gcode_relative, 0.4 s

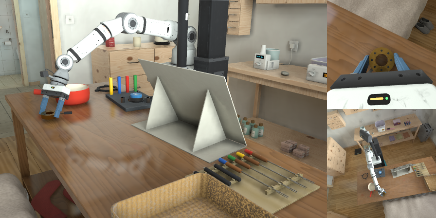R 6 834 28, -24 47 -85, 89 45 0, 69. Base. Camera -1220 1269 449, 72 -62 -31, -65 -76 1

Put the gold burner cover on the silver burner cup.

G91 G1 X-5.5 Y-53.0 Z43.0 A-0.1 B0.2 C5.8 S59.3
